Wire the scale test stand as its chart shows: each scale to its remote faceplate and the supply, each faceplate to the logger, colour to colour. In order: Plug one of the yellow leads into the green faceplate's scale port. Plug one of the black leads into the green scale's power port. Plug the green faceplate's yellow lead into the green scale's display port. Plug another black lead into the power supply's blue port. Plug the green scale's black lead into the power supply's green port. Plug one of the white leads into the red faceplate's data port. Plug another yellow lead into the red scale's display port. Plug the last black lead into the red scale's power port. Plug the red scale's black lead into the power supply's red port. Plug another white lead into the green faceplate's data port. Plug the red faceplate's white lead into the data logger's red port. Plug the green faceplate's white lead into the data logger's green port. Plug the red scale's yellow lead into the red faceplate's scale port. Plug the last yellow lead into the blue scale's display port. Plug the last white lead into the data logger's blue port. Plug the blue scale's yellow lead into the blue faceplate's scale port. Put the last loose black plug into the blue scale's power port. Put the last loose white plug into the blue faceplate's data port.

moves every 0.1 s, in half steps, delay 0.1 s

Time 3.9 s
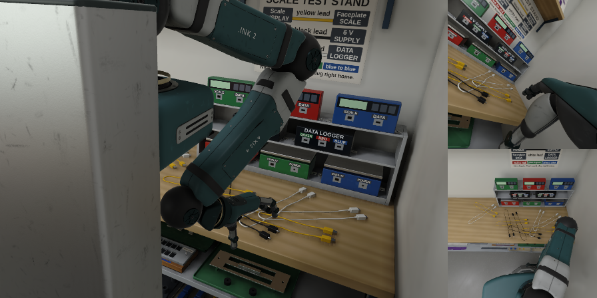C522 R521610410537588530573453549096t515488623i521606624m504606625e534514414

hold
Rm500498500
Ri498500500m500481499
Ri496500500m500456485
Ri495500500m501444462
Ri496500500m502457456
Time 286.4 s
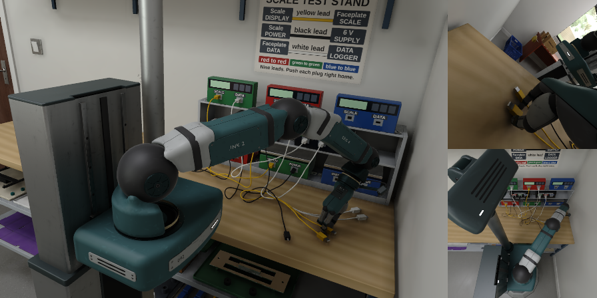C522 R585641458491599511423500436006t515532624i515562626m506543574e539551434

Rt500504500
Rt500502499i501496499
Rt500506498i501493497m500500499
Rt501510497i502489496m500500497
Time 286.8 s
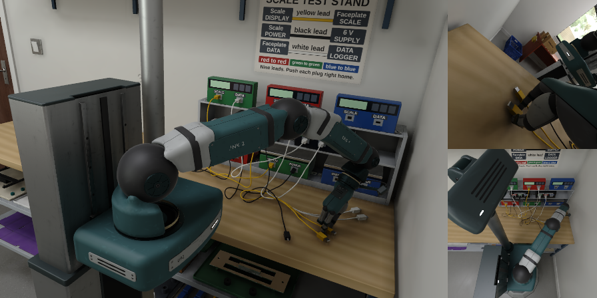C522 R585641458491599511423500436004t515533624i515561626m506543574e539551434

Rt501510497i502488496
Rt501510497m500500497
Rm500500497
Rm500500497
Rm500500497
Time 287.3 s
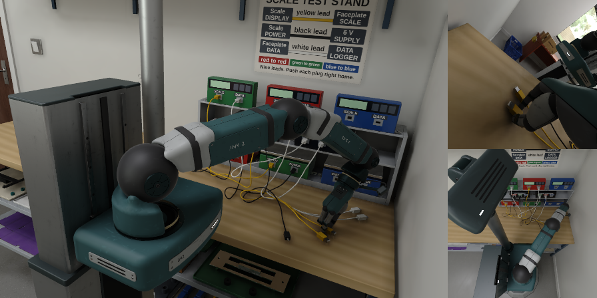C522 R585641458491599511423500436003t515534624i515560626m506544569e539551434

hold
R503502501t501508498i502489497m500500497
R503494501t500507498i501491497m500500497
R502482499503498498500t500506498i501492498m500500497
R507470496513494490500t500504499i500495499m500501498
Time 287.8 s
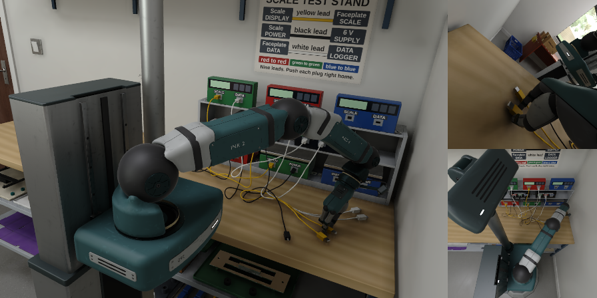C522 R585639458491599512424501435004t515533624i516560625m506544565e538549434

R514466492522488482500i501496499m500501500
R521474488532480475500t501504499m500500502
R527486487537472467500
R529492486536466463500m500499502
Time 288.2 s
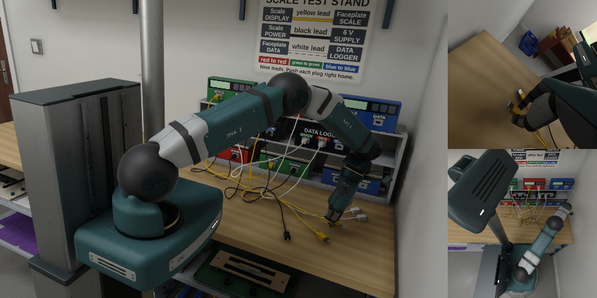C522 R591634456506594533437529428004t515533624i516560626m507544566e534531427

R530494487533464458500
R531494489529464455500
R529494490526462453500
R527498491520462451500
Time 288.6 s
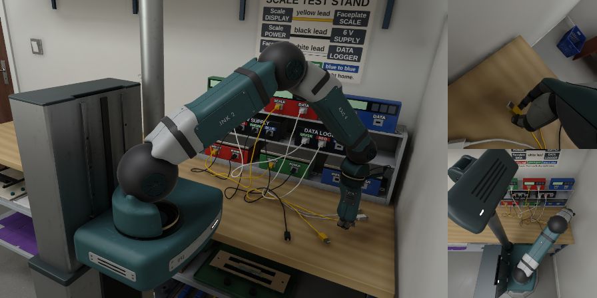C522 R598633455522579557473561425004t516533624i516560626m507543567e528517420

R523504491515462450500
R518512494511462447500
R511520496508464447500
R508518498504464447500
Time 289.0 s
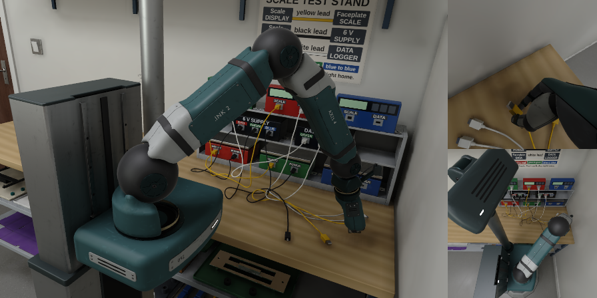C522 R602634454531563571520569430004t516533624i516560626m507543567e526513417

R506516499500466444500
R506516499497468444500
R504518500493470444500
R505522501491472441500
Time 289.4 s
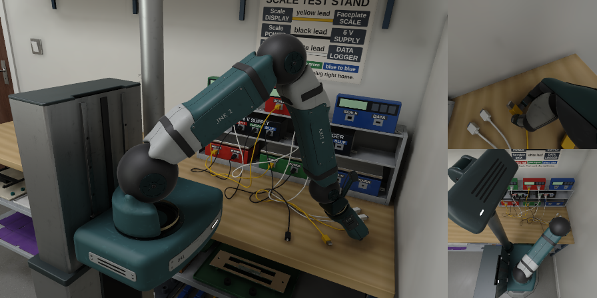C522 R603637455536552578562549439004t516533624i516560626m507543567e530518418

R504524502488476440500
R504524502487480443500
R502524503486484448500
R501518502490490462500t497504499m500500501
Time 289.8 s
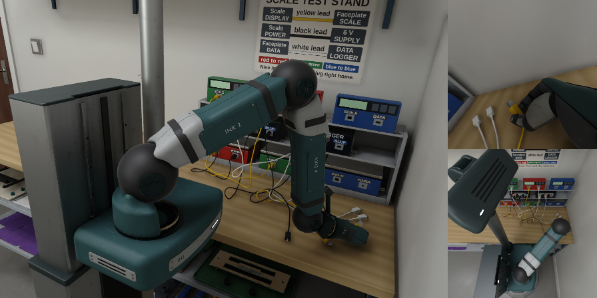C522 R604641455543543579585512448005t519532625i516560626m507543567e538532420

R501512502495494475500
R501508502497498488500
hold
hold
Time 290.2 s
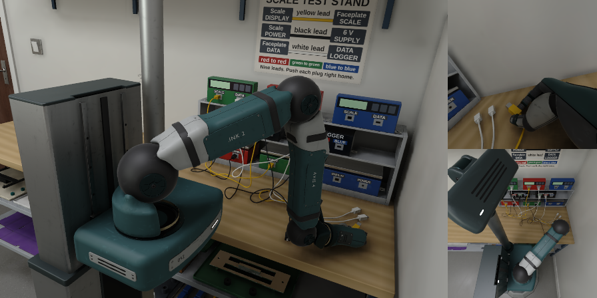C522 R605642455545541579587500450005t516532625i516560626m507543568e540536421

hold
R500502500
hold
hold
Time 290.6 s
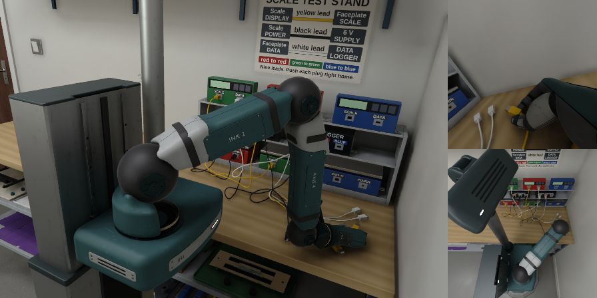C522 R605642455545541579587501450005t516532625i516560626m507543568e540537421

hold
R500492500
R501480502t499510497i501493498
R505456504496498500500i501492497m500501498
R507434508490496506500t500508498i500493498
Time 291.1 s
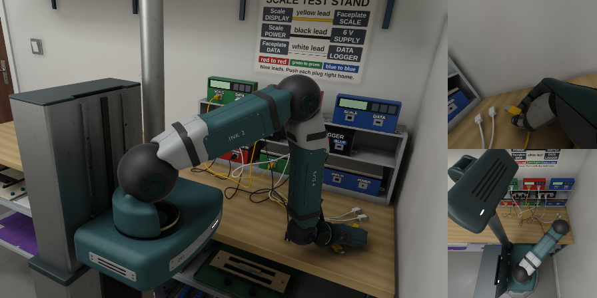C522 R605639456545541579587501450004t514533624i516560626m507543568e538532420

R512414516481492511500t501507498m500500497
R518406522474490515500t502508498i501492498m500500498
R514422520479490515500t502509497i502491497m500500498
R508446514485492511500t502511497i502489497m500501498
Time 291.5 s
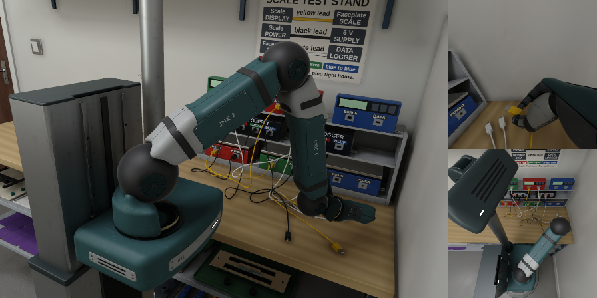C522 R608621459537556575589501455004t514533624i515560626m507544565e526513417

R504474507491496505500t502512496i502488496
Rt501507498i500493498
hold
Ri501493498
